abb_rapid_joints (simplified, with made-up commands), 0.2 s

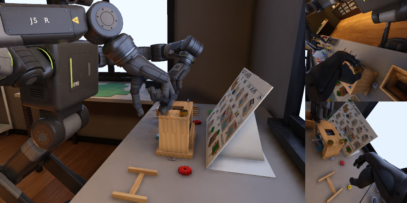R joints 135 69 -117 120 95 -57 19, 447 -245 221, 0 0 -100, 85 53 0, 40, tips 15 19 124, 24 74 125, 6 74 125, -10 40 66, -21 39 59. L joints 97 36 -84 90 125 -81 -68, 444 83 166, 0 -1 -100, 52 86 -1, 18, tips 16 -30 124, 24 -63 125, 6 -64 125, -10 -43 56, -22 -42 51. Torso joints 225. Base. Camera 573 -701 377, -25 93 -28, 97 25 -2
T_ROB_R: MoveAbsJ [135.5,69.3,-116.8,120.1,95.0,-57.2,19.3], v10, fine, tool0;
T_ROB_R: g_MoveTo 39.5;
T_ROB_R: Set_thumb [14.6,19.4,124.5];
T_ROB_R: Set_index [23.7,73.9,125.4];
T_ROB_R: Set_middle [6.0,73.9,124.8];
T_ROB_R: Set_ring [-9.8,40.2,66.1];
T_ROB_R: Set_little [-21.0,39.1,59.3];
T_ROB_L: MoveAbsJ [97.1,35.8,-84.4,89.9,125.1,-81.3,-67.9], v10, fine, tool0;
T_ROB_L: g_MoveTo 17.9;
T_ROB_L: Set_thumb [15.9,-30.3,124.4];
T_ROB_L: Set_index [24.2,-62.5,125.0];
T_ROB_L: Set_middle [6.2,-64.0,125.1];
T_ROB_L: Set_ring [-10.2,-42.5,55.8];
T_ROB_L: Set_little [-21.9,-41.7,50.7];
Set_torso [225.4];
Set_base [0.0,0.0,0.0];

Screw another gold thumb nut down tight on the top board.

T_ROB_R: MoveAbsJ [135.6,69.4,-116.7,120.2,95.1,-57.3,19.3], v10, fine, tool0;
T_ROB_R: g_MoveTo 39.7;
T_ROB_R: Set_thumb [14.3,19.1,124.8];
T_ROB_R: Set_index [23.6,74.1,125.4];
T_ROB_R: Set_middle [5.5,74.2,124.7];
T_ROB_R: Set_ring [-9.9,40.2,65.9];
T_ROB_R: Set_little [-21.7,38.8,59.5];
T_ROB_L: MoveAbsJ [98.7,26.0,-86.4,78.7,128.2,-99.2,-94.1], v300, fine, tool0;
T_ROB_L: g_MoveTo 3.0;
T_ROB_L: Set_thumb [16.9,-46.1,119.5];
T_ROB_L: Set_index [22.7,-54.6,122.5];
T_ROB_L: Set_middle [5.9,-56.0,121.9];
T_ROB_L: Set_ring [-10.6,-42.0,56.1];
T_ROB_L: Set_little [-21.5,-41.7,50.7];
Set_base [-0.2,-0.1,0.0];
